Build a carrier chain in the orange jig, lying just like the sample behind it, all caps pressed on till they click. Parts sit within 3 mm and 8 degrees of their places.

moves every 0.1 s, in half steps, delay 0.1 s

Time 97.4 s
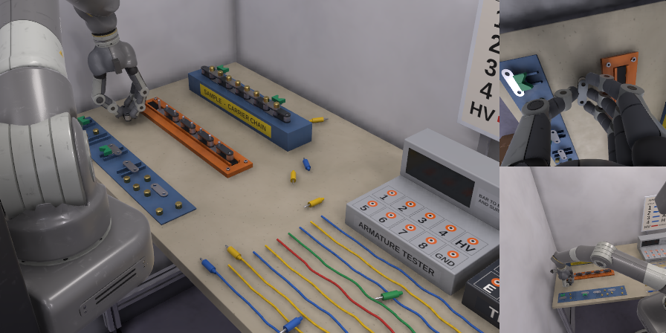C533 R414679589509599504591490541013t500481676i530513677m500517678r470513677e406568498

R531454519498488500500
R544470528500484500500
R558486535500480500500
R560496537500476500500
R548504529500480500500
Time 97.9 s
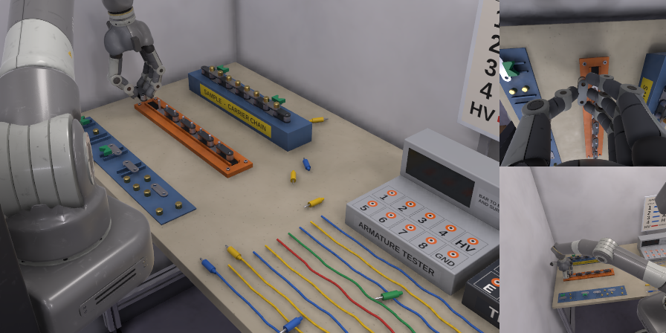C533 R427670598508600505583490556013t500481676i530513677m500517678r470513677e415570500

R529506518500488502500
R514504509502494500500
hold
hold
hold
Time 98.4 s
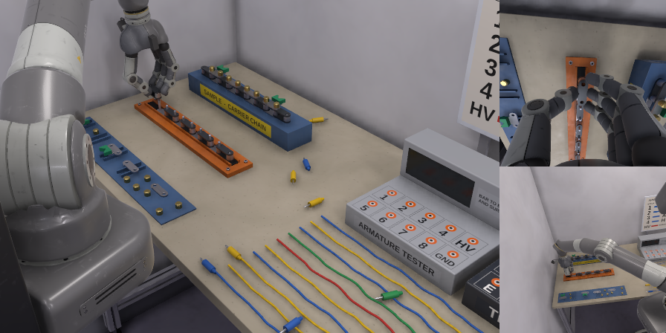C533 R431671600508599506579490560013t500481676i530513677m500517678r470513677e418573502

hold
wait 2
R500502500500498500500
R502506501500496498500
R502512501
R500516500
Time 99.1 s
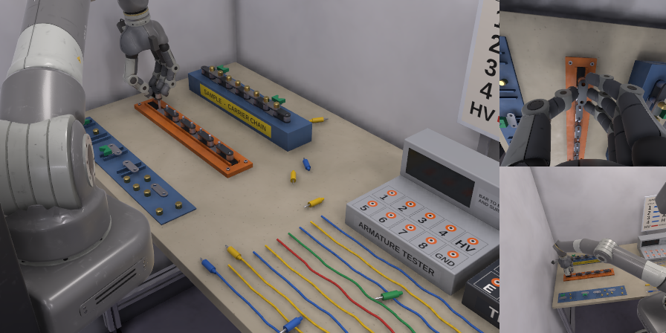C533 R432673601509599506578489562013t500481676i530513677m500517678r470513677e418574502

R500520498
R500524498
R500522500
R500518500
R500512500
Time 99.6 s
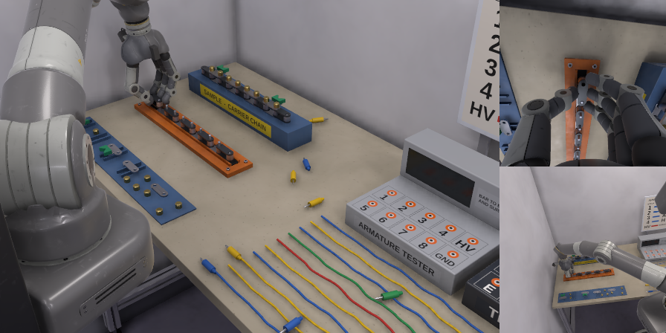C533 R431679600509599506578489562013t500481676i530513677m500517678r470513677e418577503

R500508498
hold
R500500500
hold
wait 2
R501500498t500506498m500494498r500498499
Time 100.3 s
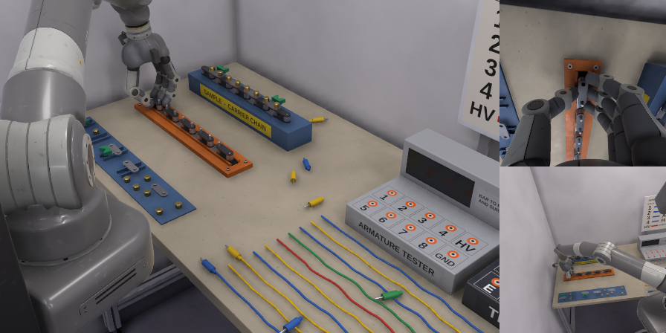C533 R431680600509599506578489562013t500481676i530513677m500517678r470513677e418577503

Rt500502500i500499500m500498500r500499500
R500500500t500499500i500501500m500501500r500501500
Rt500498500i500502500m500502500r500502500
Rt500497500i500504500m500503500r500504500
Rt500496500i500505500m500504500r500505500
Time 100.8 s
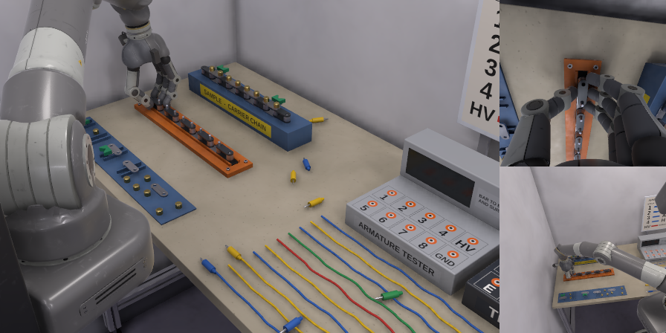C533 R432680600509599506578489562017t500478676i530515677m500519679r470515678e418577503

Rt500491499i500511500m500509499r500511500
Rt500493500i500510501
Rr500507501
Rm500502500r500504500
Rr500502500
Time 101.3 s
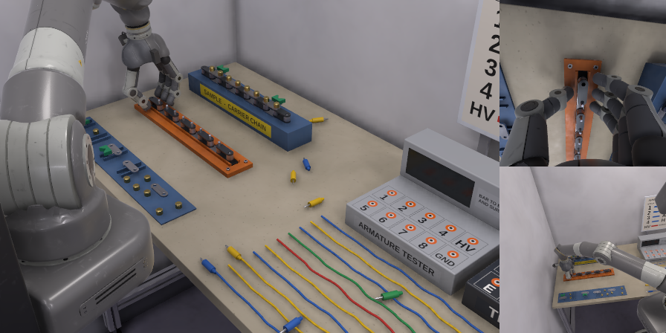C533 R432680600509599506578489562033t500471676i530527678m500528678r470527678e418577503

Ri500501500
hold
hold
R500490500
R500482500
R500486500
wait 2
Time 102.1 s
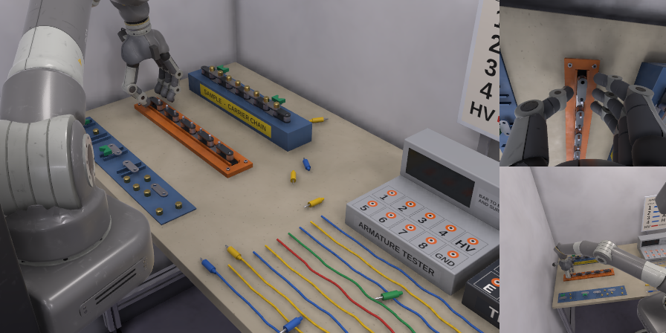C533 R431678600509599507578489562034t500471676i530527678m500528678r470527678e418576503

hold
Rt500499500i500501500r500501500
Rt500490503i500513503m500509503r500515504
Rt500470507i500545504m500529506r500545504
Rt500451504i500576491m500549503r500577490
Rt500448497i500572482m500549497r500571482
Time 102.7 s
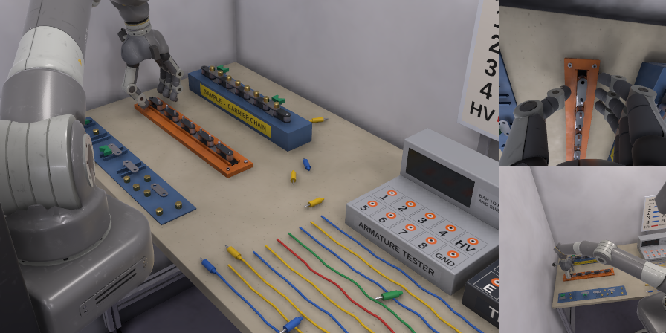C533 R431678600509599506578489562069t500454681i530556683m500546683r470557683e418576503

Rt500464494i500546481m500535494r500545481
Rt500480494i500520488r500517490
Rt500489496i500514489r500512490
Rt500494498r500510492
R500498498t500501499m500497500
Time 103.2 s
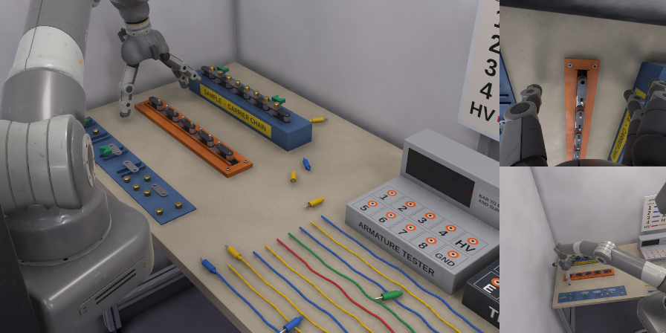C533 R431678600509599506578489562152t500410677i530618662m500590678r470617663e418576503

R500496498t500512500m500488500
R500492498500502500500
R496488499500506500500t500510499m500490499
R493486498498508500500t500508499m500490499
R488486495498512500500t500507500m500489500
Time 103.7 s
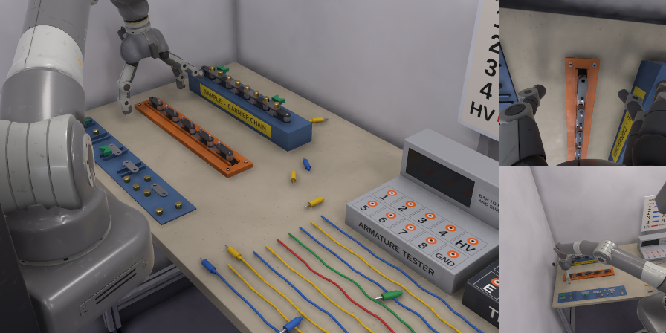C533 R431676600509599506580489559131t500421676i530625657m500576678r470625657e418575503

R486488493500516502500t500506500m500488500
R482490492500520502500t500507500m500488500
R477492491500522500500t500507500m500488500
R475494492498524500500t500508499m500488500
R475494490498526500500t500508499m500488500
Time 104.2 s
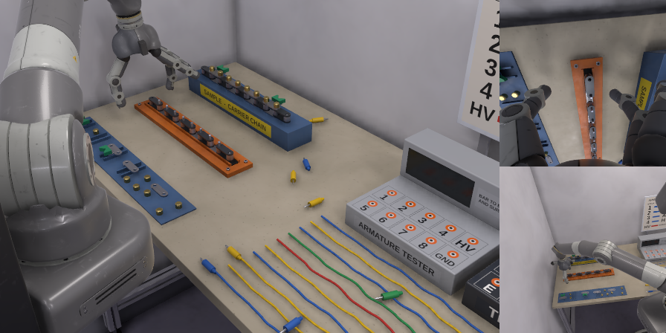C533 R426673598509600504589490544103t500431676i530625657m500557678r470625657e414574501

R475496490500526502500t500509500m500488496
R475498490500526502500t500509500m500488490
R474498488499526502500t500510500m500487483
R474500488498526500500t500510500m500496493
R475500490500526500500t500510499m500497492
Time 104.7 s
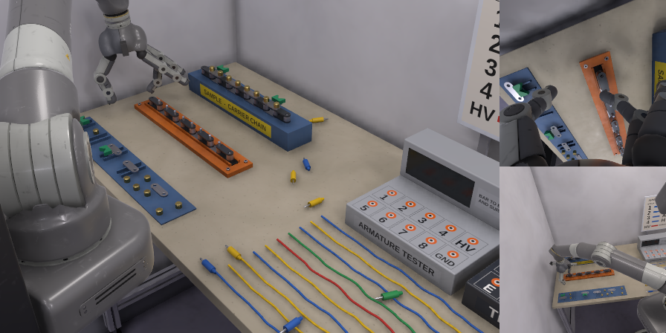C533 R419672595508600501598492520070t500443676i530625657m500536665r470625657e409573500

R475500490500526502500t500511493m500498496
R477498489500526502500t500512488
R477498489500526502500t500512484
R472500488500526502500t500511494i500498502m500494498r500499501
R475500490500526500500t500499500i500501500m500501500r500499500
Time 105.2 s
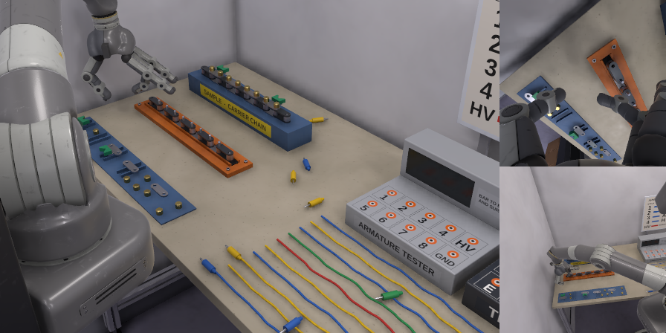C533 R412672592507600500600493495049t500462663i530625657m500534660r470625657e404571498

R475500490500526500500t500499498
R475500490499526502500t500501498i500499500m500499500
R475500490500526502500t500504500i500496504m500490497r500499500
R475500490500526502500t500499499i500501499m500501500r500505495
R474500488500526502500t500499498i500504496
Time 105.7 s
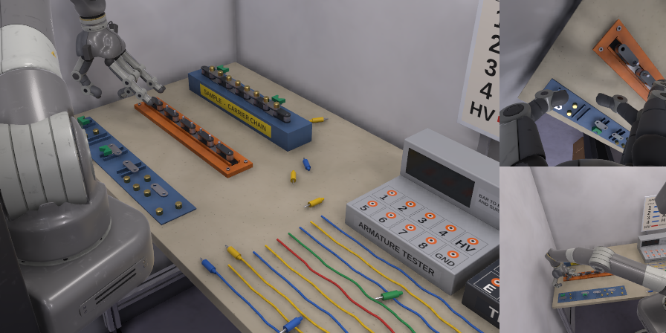C533 R405673589505600498595494470040t500465661i530621661m500528658r470617663e399571497

R477502489500526502500t500498497i500503497
R475504490500526500500
R475504490500526500500
R474506488500526502500
R477506489500526502500
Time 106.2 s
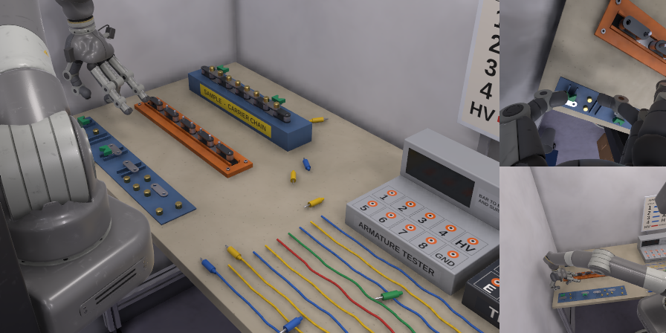C533 R397674586504600497584495446048t500463658i530624657m500534660r470619662e394570495

R477508489500524502500
R475510490500524502500
R479512491502522500500
R482512492502518500500
R484514494500516500500
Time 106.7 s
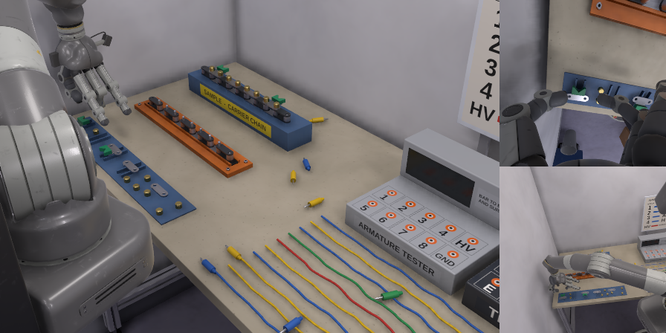C533 R391676583502600498570497429048t500463658i530624657m500534660r470619662e390570493

R488516495500514500500
R493518496500508502500
R495514497500504500500
R498510499500502500500
R498508499
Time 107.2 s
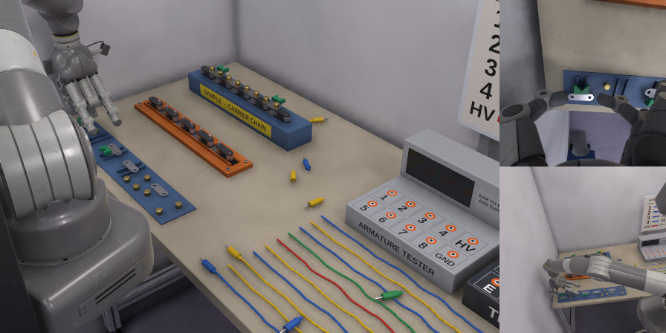C533 R389680582502600498563497422048t500463658i530624657m500534660r470619662e388572493

hold
hold
hold
R500500500
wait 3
R502508500t500508499m500492500
R502514500t500512499m500488500
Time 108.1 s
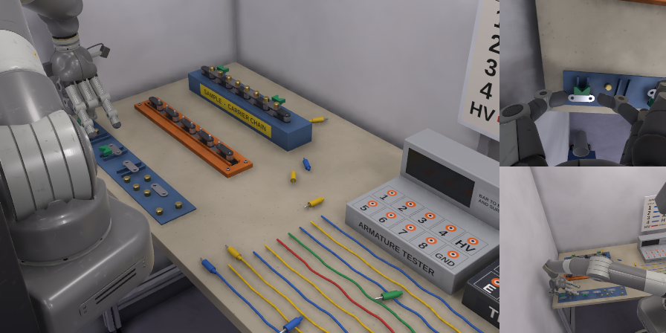C533 R389681582502600498563497423048t500463658i530624657m500534660r470619662e388573493

R502516500m500488500
R500512500t500512500m500489500
R500506500m500495500
Rt500499500m500499500
Rt500497498i500498502m500495497r500505496
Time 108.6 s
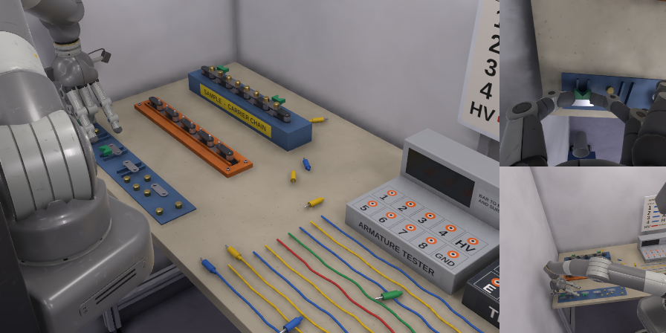C533 R389684582502600498563497423022t500476659i530624657m500522661r470619662e388574494

Rt500499497i500493506m500492495r500501499
Rt500502498i500493506m500491496r500496503
Rt500504498i500492506m500493498r500492506
Rt500507498i500492506m500492498r500494505
Ri500492506m500491497r500497502
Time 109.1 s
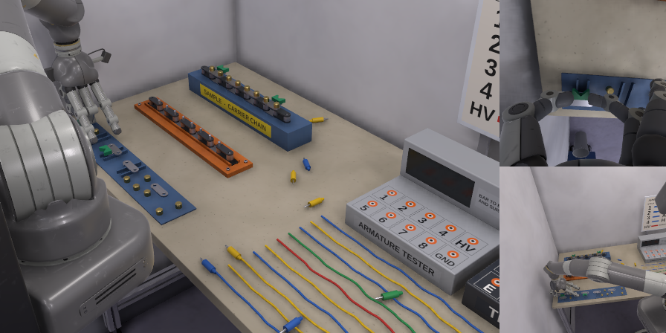C533 R389685582502600498563497422022t500473658i530616664m500519659r470611668e388574494

Rt500507497i500492505r500499501
Rt500507497i500492505m500490496
Ri500492505r500497502
Ri500492505r500498501
R502498500
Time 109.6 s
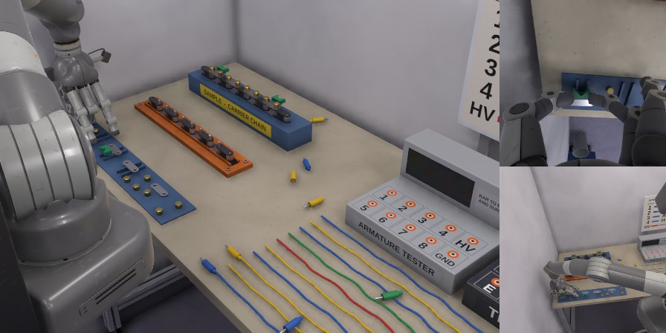C533 R389685582502600498563497423022t500474658i530604672m500519660r470608670e388574494

R506482501r500498501
R515462504m500490495r500496502
R542448511
R570450516r500496502
R598464524500502500500r500496502
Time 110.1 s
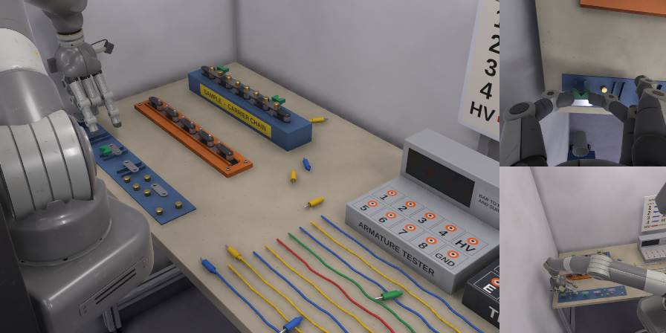C533 R393678583502600498563497423022t500474658i530599675m500519661r470603672e390571493

R616478530
R624490530500504500500r500496502
R624498530
R618500529500502500500
R605504526500502500500r500498501
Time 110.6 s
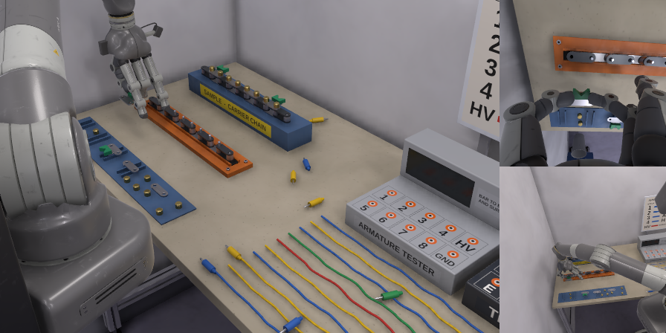C533 R427672592502600498561497421022t500474658i530599675m500519661r470598675e411574501

R575512519
R544516510
R517510504
hold
hold
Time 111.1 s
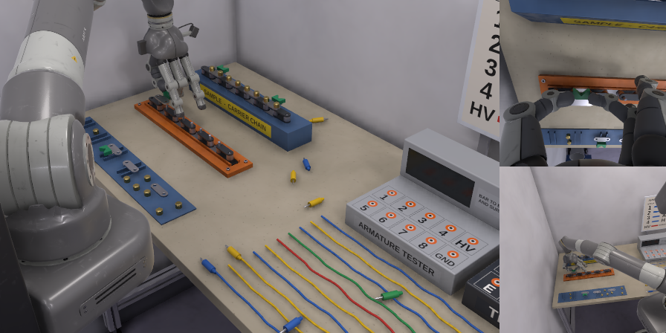C533 R442675595501600498561497421022t500474658i530599675m500519661r470597676e419580504

hold
R500500500
hold
hold
R500504500498502500500
R502508500
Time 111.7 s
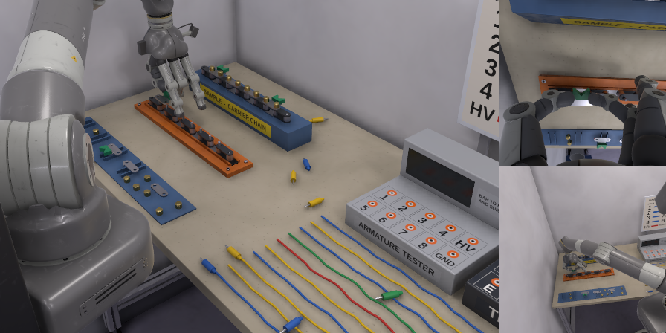C533 R442675595502600497560497420022t500474658i530599675m500519661r470597676e419580504

R504512499
R502514500
R500514500
R500512500
hold
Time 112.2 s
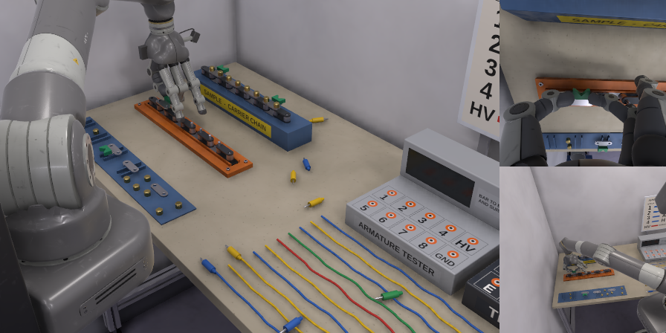C533 R442679595501600497560497420022t500474658i530599675m500519661r470597676e419582505

hold
hold
Rt500506498m500489494r500499500
hold
hold
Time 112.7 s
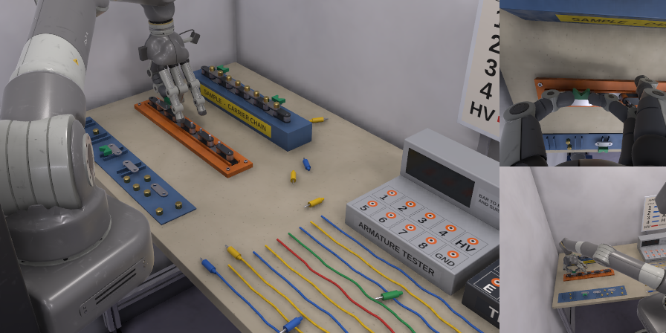C533 R442679595502600497560496420022t500474658i530599675m500519660r470597675e419583505

R500502500t500504498m500495497
Rt500500499m500500501r500500501
Rt500499499m500502500r500500501
Rt500497500m500503500
Rt500495500m500505500r500500499
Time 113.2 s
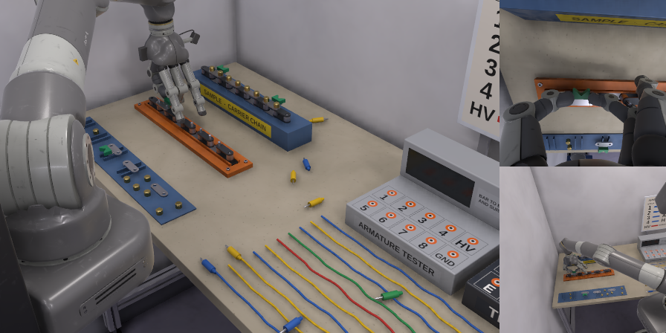C533 R442679595502600497560496420024t500473658i530599675m500520660r470598676e419583505

R502502500t500492500i500507496m500510500r500502498
Rt500496500i500514491r500516490
Ri500519487r500515491
R500496500t500499500i500519485m500496499r500525482
R500480500t500507500r500516488
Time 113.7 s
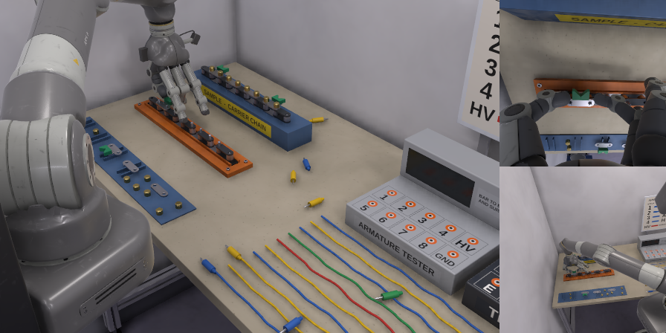C533 R442679595502600497560497420038t500467658i530618663m500529660r470616664e419582505

R499464496500496500500t500508499i500505496m500494498r500508494
R495468479500484500500t500504500i500503498m500498500r500501498
R488482458500470500500t500502499i500500501m500495498r500499501
R483492436500454500500t500506497i500493506m500487495r500495504e462422464
R481496420500444500500t500499500i500499500m500499500r500501499
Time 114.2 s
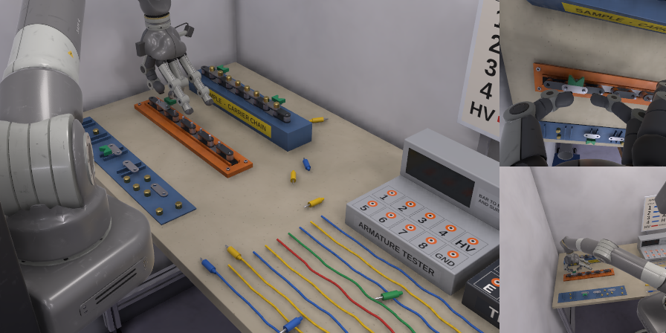C533 R440673587502600498576497435022t500474657i530622659m500519657r470623658e414568499

R478498409500436500500t500500501i500503497m500505502
R476498399498430499500i500505496
R476500391498426499500i500505496m500504502
R473500389498424500500i500505496
R475500389498424500500i500503497
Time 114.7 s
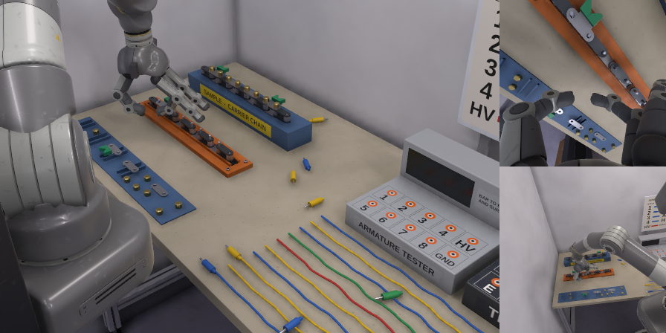C533 R434673562503600500600497491026t500474658i530622659m500523660r470625657e411548487

R476500391498424500500
R476500399498428500500
R478500411498438500500
R484512434498454500500
R491532461498474500500
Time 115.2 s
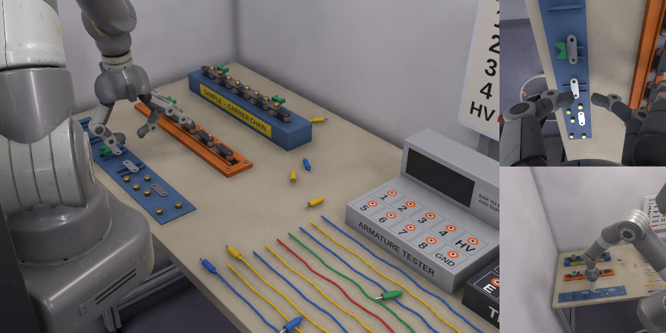C533 R427674534502600503582497557027t500474658i530625657m500524660r470625657e417530469

R496546484498490499500
R499548496
R500534500498500500500
R502514500
hold
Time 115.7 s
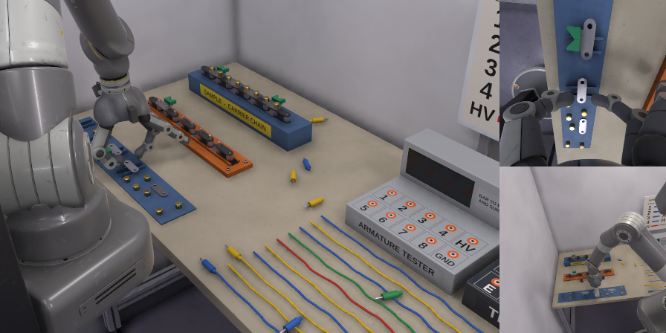C533 R427683532502600501579497561027t500474658i530625657m500524660r470625657e417534474

hold
hold
hold
R500500500
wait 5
R500510500t500501500m500498499r500500501
R500522500t500504498i500496504m500493497r500496504
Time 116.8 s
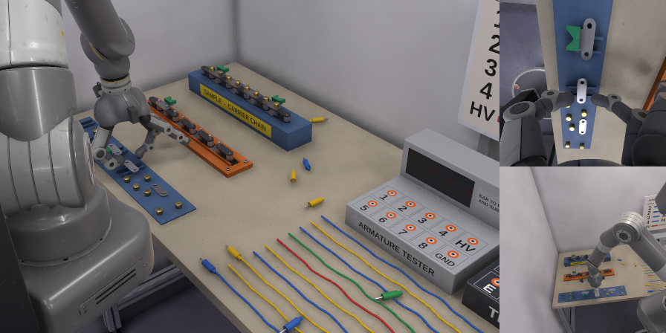C533 R426684532502600501579497561026t500474658i530625657m500524660r470625656e417534475

R500524500t500502500i500500501m500497499r500499501
R500518500t500505499i500495504m500494498r500497503
Rt500500501i500501499m500500501r500502498
Rt500502500i500499500m500496499r500499500
Rt500499502i500505496m500503502r500503497
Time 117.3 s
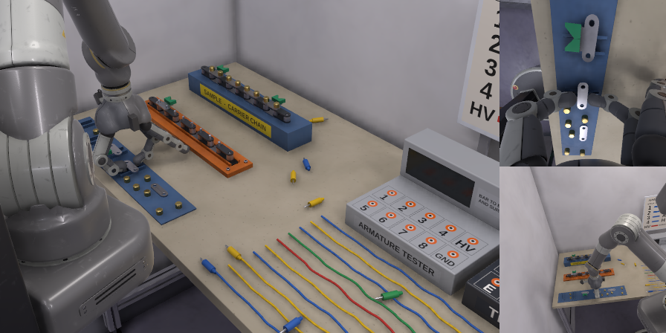C533 R426687532502600501579498561017t500478656i530619662m500518658r470622659e417536477

Rt500498502i500505496
Rt500502502m500498502
R500506500t500504501i500504496
R500508500m500496501
Rt500504501m500496501
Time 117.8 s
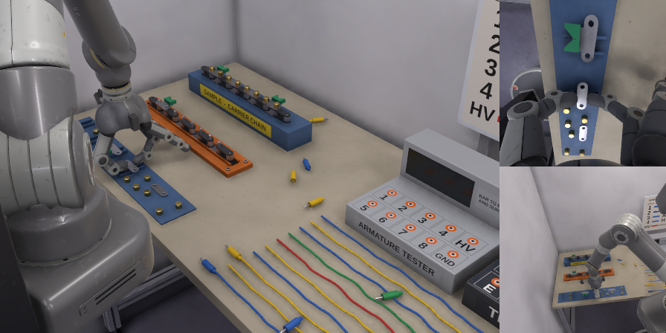C533 R426687532502600501579498561011t500481656i530624657m500516659r470625657e417536477

Rt500498501m500501501
Rt500499500i500498502m500498499r500497502
Rt500501499i500493506m500496498r500493506
Rt500501500i500493506m500497499r500493506
Ri500492506r500492506
Ri500492506r500492506
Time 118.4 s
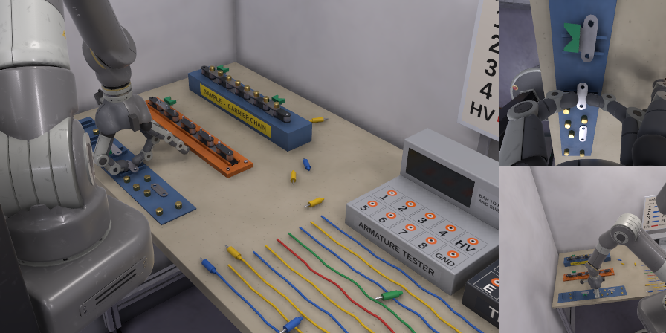C533 R426687532502600501579498561011t500481656i530619662m500515658r470618662e417536477

Ri500492506r500492506
R500504500i500492505r500492505
R502488501500494500500t500501501i500492505m500497500r500492505
R504468507500482500500
R509456519500462500500t500502500i500496502r500497502
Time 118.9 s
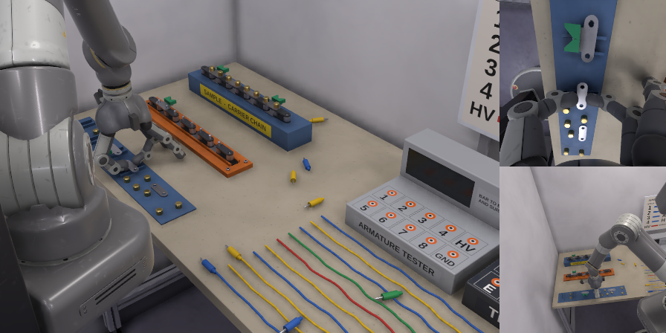C533 R427686533502600501577498564011t500480657i530607670m500514659r470606670e418535475

R514458532500442500500i500499501
R517468537500432500500t500503499r500501500
R517478537500428500500i500502499m500497499r500502499
R517484537500428500500
R520488538500430500500r500501499
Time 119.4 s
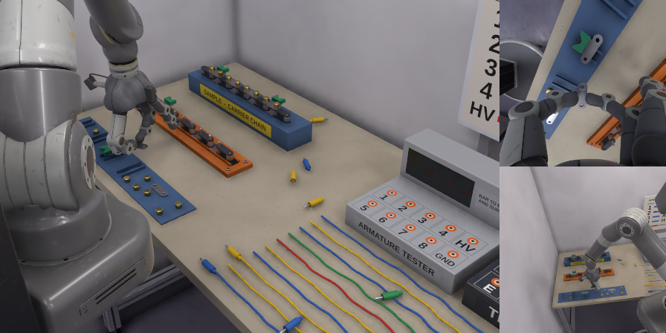C533 R430677541501600503528497596010t500481657i530605671m500514660r470606671e428534475

R520492538500428500500
R517494537500428500500
R515496537500428500500i500501499r500501499
R517498537500428500500
R518498539500428502500
